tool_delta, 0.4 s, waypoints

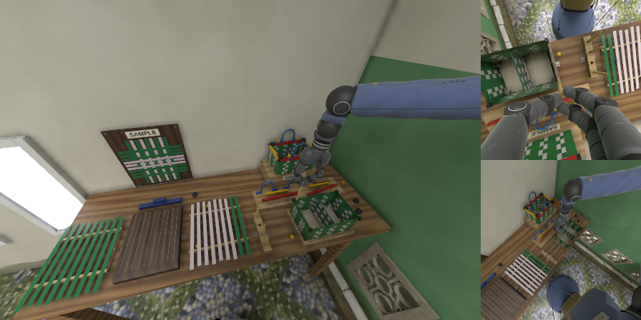R 282 535 489, -11 99 -6, -99 -10 10, 0, tips 0 -9 175, 15 12 178, -15 2 174. Base. Camera 826, 0 65 76, 100 0 0

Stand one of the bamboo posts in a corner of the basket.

R495484558500500501500t500514494i500481491m500494497 B500501500
